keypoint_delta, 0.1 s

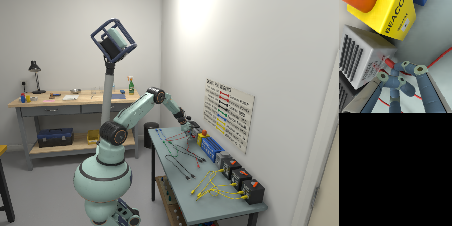R 206 752 1638, 48 87 12, -84 50 -22, 13, tips 0 28 102, 8 2 143, -7 2 143. Base. Camera 795, 1 32 95, 100 -3 0

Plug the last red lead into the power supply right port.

R498501499504498500497502498t500500500i485494490m515495490 B500500500
